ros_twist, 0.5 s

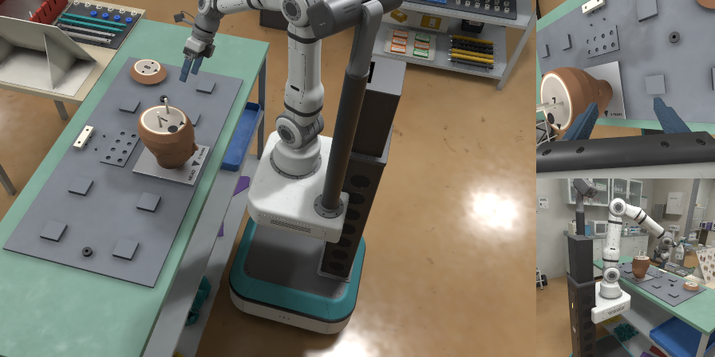R 429 -76 220, 25 40 -88, -3 -90 -43, 80. Base. Camera -98 1051 1293, 14 -59 -79, -96 -26 3

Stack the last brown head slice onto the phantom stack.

twist: {linear: {x: 0.130, y: -0.178, z: -0.071}, angular: {x: 0.60, y: 0.00, z: -0.06}}
gripper: {position: 0.080}
cmd_vel: {linear: {x: 0.000, y: 0.000}, angular: {z: 0.000}}
